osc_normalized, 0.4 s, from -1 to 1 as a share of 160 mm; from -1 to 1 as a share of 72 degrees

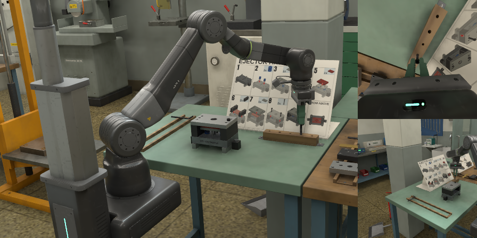R 603 -374 88, 0 0 -100, 84 54 0, 11. Base. Camera -932 -913 652, 78 54 -31, 55 -83 -8

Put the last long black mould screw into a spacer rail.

[0.002, -0.003, 0.070, 0.000, 0.000, 0.000, 1.00, 0.000, 0.000, 0.000]
